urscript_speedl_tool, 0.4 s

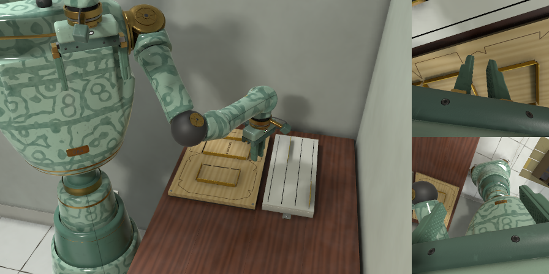R -226 448 810, 0 100 0, -93 0 -37, 110. L 162 900 1125, 0 100 0, -68 1 -73, 20. Base. Camera 961, 0 59 80, 100 0 0

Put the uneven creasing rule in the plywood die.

speedl(in_tool([0.000, 0.000, 0.000, 0.00, 0.00, 0.00]), a=5) # right
rq_move(0) # right
speedl(in_tool([0.246, -0.033, -0.002, -0.02, 0.01, 1.38]), a=5) # left
rq_move(209) # left
set_base([0.000, 0.000, 0.000])
